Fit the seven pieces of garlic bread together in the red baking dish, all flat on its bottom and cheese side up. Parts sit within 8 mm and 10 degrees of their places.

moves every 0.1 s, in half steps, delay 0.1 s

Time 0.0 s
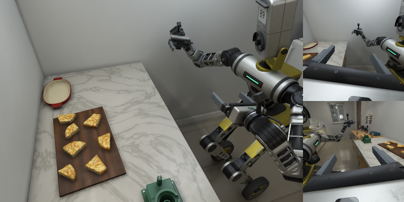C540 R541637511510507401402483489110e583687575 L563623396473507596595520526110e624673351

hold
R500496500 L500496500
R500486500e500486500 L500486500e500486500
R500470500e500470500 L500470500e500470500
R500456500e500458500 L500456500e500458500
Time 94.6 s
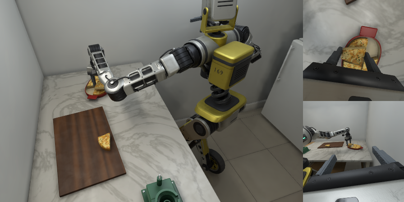C540 R564623567407507465464483592110e660666553 L426683495500600499402501522067e458642432

L497500522
hold
hold
hold
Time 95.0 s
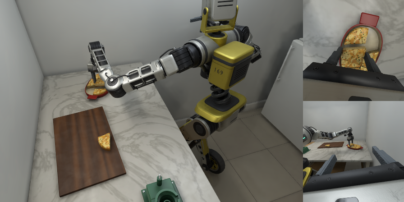C540 R564623567407507465464482592110e659666553 L425683501500600499402500521067e457644439

L502512500502500500500
L502524500504498502500
L500528500
L500522500500500500505
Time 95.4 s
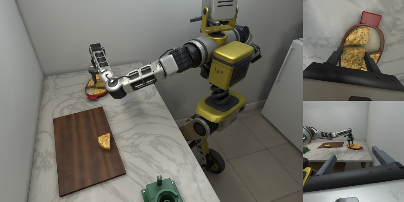C540 R564623567407507465464483592110e659666553 L425686501499600501402499520067e458644437

L500514500
L500506500500500500500
hold
L500500500500500500504
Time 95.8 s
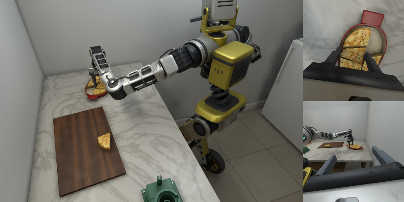C540 R564623567407507465464483592110e659666553 L425688501499600501402499520072e458645437

hold
L500500500500500500507
hold
hold
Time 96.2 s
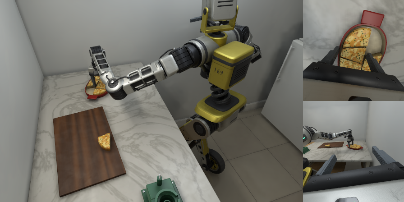C540 R564623567407507465464483592110e659666553 L425688501499600501402499520083e458645437

hold
L500484498
L501468492500502500500
L507452471496508500500
L515448443492514501500
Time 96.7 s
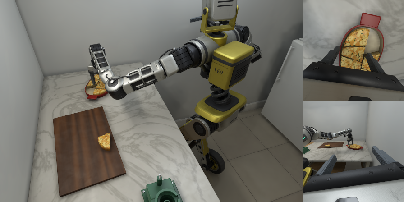C540 R564623567407507465464483592110e659666553 L425684499499600501402499521083e458644437

L520462416488522503500
L524486396486526502503
L527500388484528502500
L527500388484530502500
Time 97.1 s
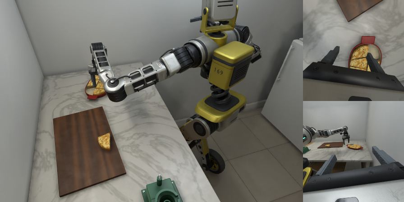C540 R564623567407507465464483592110e659666553 L430678481497600492407500537086e459636423

L527500388484530502500
L527498388485528504500
L527498388485528506500
L527498390485528506500
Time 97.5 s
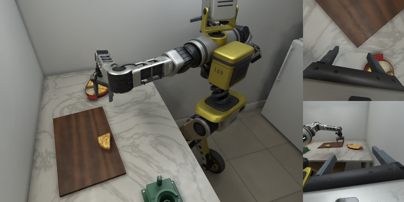C540 R564623567407507465464483592110e659666553 L436678457490598482417502556086e468612404

L527500390487530507503
L527498390487530507500
L527498388487528509500
L525500390487528511500
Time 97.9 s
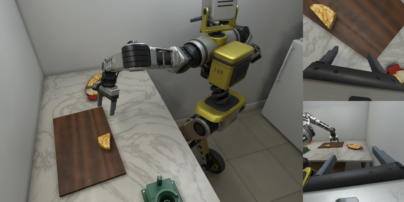C540 R564623567407507465464483592110e659666553 L442678434480595475431505572089e483587398

L525500392489528511500
L525498394489528511500
L524498398491526509503
L523500406491524509500
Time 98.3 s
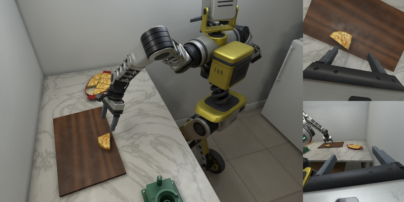C540 R564623567407507465464483592110e659666553 L447678411467591473447506585089e500574396

L518500430493518507500
L513500455495512505500
L505500478
hold
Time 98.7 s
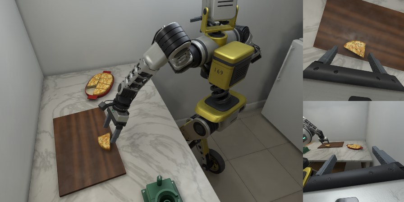C540 R564623567407507465464483592110e659666553 L450678398460588474458507590092e511571394

L500500500
hold
hold
L498502500502500496500
L498504500505498491500
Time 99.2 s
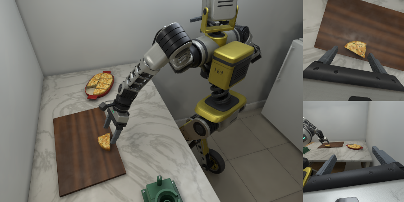C540 R564623567407507465464482592110e659666553 L451678398460588474457507590092e512572394

L496508500510496483500
L494512497515496478500
L490512497517496478500e449484538
L490510497517494478500
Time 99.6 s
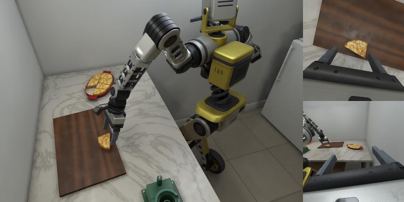C540 R564623567407507465464483592110e659666553 L450680397473594480456506590092e504567401

L492512499517494476500
L494516501519494474500
L494520501521496474500
L496524502519496478500
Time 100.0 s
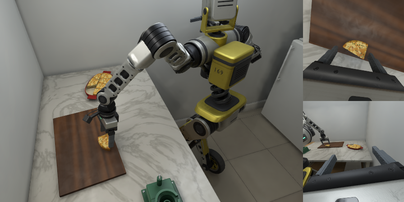C540 R564623567407507465464483592110e659666553 L448683397490599493453502588092e501573397

L496528502512498483492
L498530500
L500524500
hold
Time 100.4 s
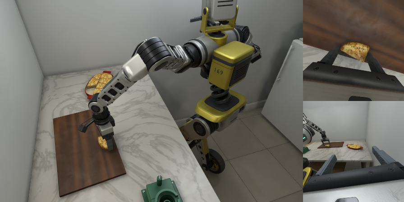C540 R564623567407507465464483592110e659666553 L447688397500600500452500588084e497581392

hold
hold
L500500500500500500495
hold
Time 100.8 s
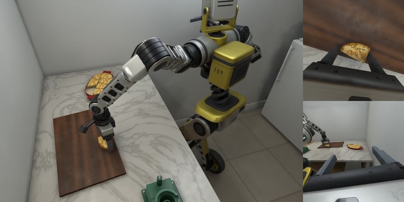C540 R564623567407507465464483592110e659666553 L447689397500600500452500588081e497582392

L500500500500500500493
hold
hold
L500500500500500500494
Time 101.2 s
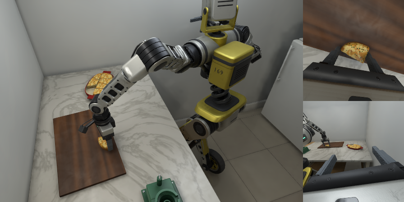C540 R564623567407507465464483592110e659666553 L447689397500600500452500588077e497582392

hold
hold
hold
hold
L500500500500500500490
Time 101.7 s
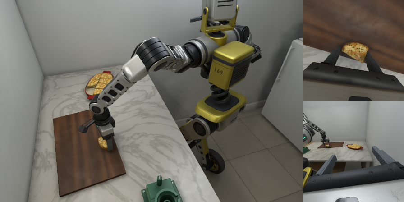C540 R564623567407507465464483592110e659666553 L447689397500600500452500588073e497582392

hold
hold
L500500500500500500504
hold
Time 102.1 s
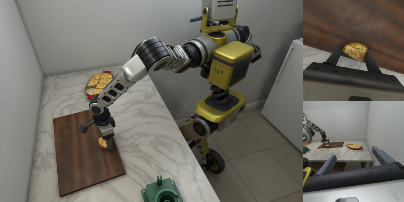C540 R564623567407507465464483592110e659666553 L447689397500600500452500588068e497582392

hold
hold
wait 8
L500498500
L500496500
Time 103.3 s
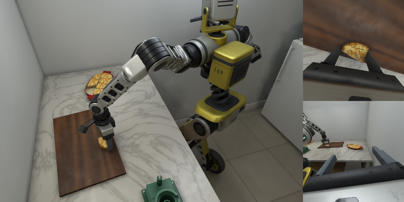C540 R564623567407507465464483592110e659666553 L447689397500600500452500588074e497582392

L500492500
L500488500
L500478502
L497470508
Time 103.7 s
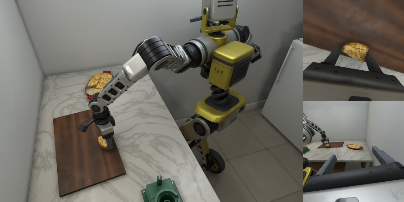C540 R564623567407507465464483592110e659666553 L447687397500600500452500588074e498581392

L489464529500502500500
L479464558500504500500
L470478583500506500500
L464494597500506500500
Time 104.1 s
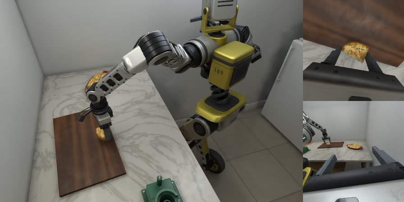C540 R564623567407507465464482592110e659666553 L444680405500600500454500589074e498578394

L464504602500508498500e447518520
L462504604502508500500
L462504604502506500500
L462504602500506500500
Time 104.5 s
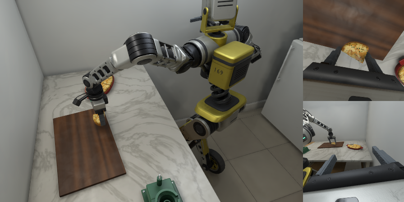C540 R564623567407507465464483592110e659666553 L436680427500600500459500591074e488580399

L462504602500508500500
L462502604502508502500
L462502604502508502500
L464504602500508500500e444614514
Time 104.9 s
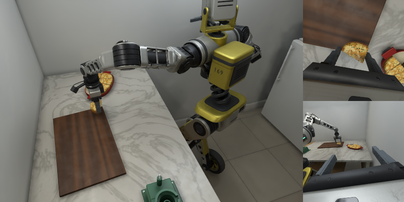C540 R564623567407507465464483592110e659666553 L428681449500600500463500593074e475589404

L470504583500506500500e457638505
L475502559e473660507
L480500548502502502500e483660526
L480500552
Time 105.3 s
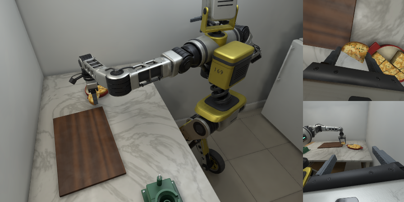C540 R564623567407507465464482592110e659666553 L422681465500600500466500594074e466617407

L476502566500506500500
L470502585500508500500
L467502595500508500500
L467500595500506502500
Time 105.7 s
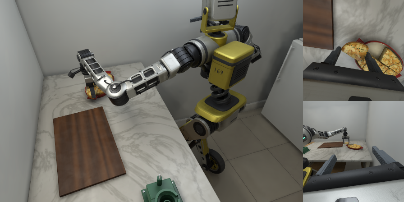C540 R564623567407507465464483592110e659666553 L416682480501600500470500595074e461641422

L473500577500506502500
L482502554
L489502529
hold
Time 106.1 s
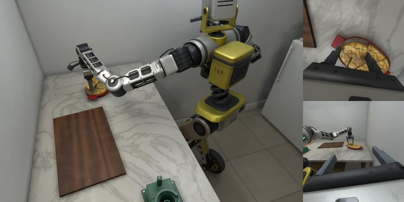C540 R564623567407507465464483592110e659666553 L411682494501600499473501596074e457644441

hold
hold
L500502500
L500512500502502502500
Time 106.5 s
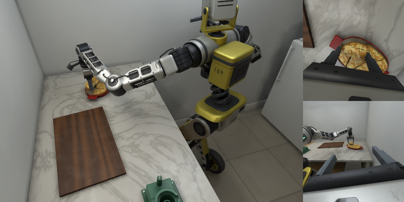C540 R564623567407507465464483592110e659666553 L411682495500600500473500596074e457644442

L502524500
L502528498
L500524500500500500504
L500514500
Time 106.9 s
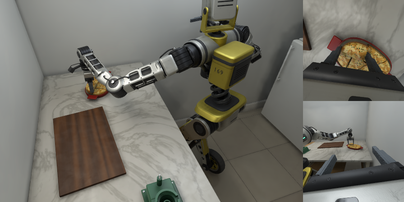C540 R564623567407507465464483592110e659666553 L411687495499600500474499597074e458646441

L500504500500500500504
L500500500
L500500500500500500507
hold
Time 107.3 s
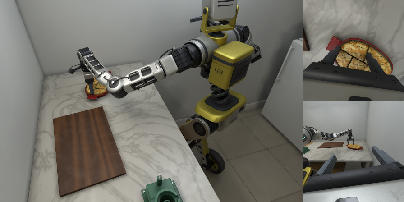C540 R564623567407507465464483592110e659666553 L411688495499600500474499597089e458646441

hold
hold
L500486500
L502472502
L513450506499504508503
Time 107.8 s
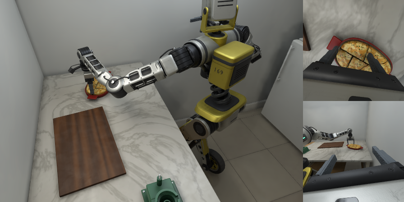C540 R564623567407507465464483592110e659666553 L411686495499600500474499597089e458646441

L527440511496510516506e494478481
L539452515495516524500e497482475
L546472520495518526504e501492478
L550488522495518528500
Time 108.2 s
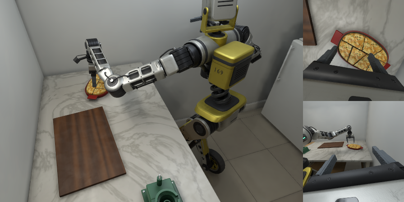C540 R564623567407507465464483592110e659666553 L418676497486599498483499598099e457643438

L550490522495520530503
L552492522496520530500
L552492522498520530504
L550492522500520530500
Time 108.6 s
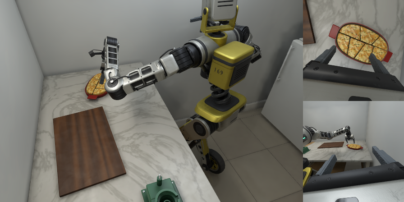C540 R564623567407507465464483592110e659666553 L428674502464593499497500600106e458643434

L550492520501518528503e498492496
L548492520501518526500e496488500
L542490519503516525500e500500504
L532494516502512518500e499504506
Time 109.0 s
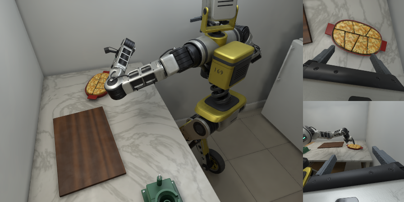C540 R564623567407507465464482592110e659666553 L439672506446584506511500599109e458642434

L519498508501508512500e500500504
L508500503e498498500
hold
L500500500
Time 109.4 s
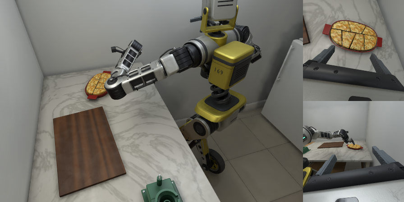C540 R564623567407507465464483592110e659666553 L443671508440579509515500599109e458642435

hold
L500502500
L500514500500500498500
L502528500500500496500
L502546498499500494500
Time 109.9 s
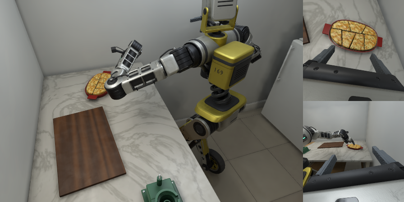C540 R564623567407507465464483592110e659666553 L443672508440580509515500599109e458643434

L504560498499500492500
L506568499499502492500
L504566500499502492500
L496554502499500494500
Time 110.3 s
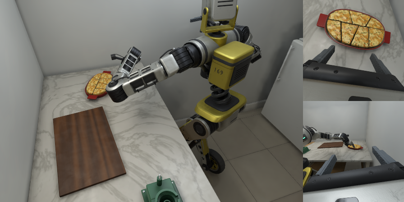C540 R564623567407507465464483592110e659666553 L443684508444583509516500599109e459646433

L486538502501500494500
L477520503
L471506503500498500500
L460500499500494500500
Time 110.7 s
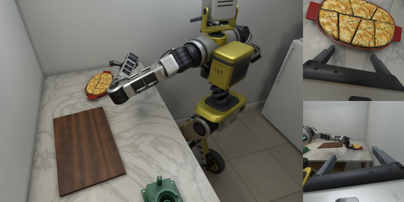C540 R564623567407507465464483592110e659666553 L441693508448585509516500599109e460647432

L448498496500490500500
L435496490500486502500
L433498490500484502500
L433498490502484502500
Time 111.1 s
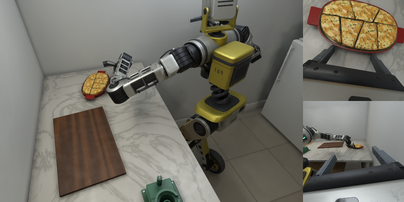C540 R564623567407507465464483592110e659666553 L431693508448585505510500599109e460647433

L433498490502484502500
L433498488500484502500
L433498488500484500500
L433498490500482500500
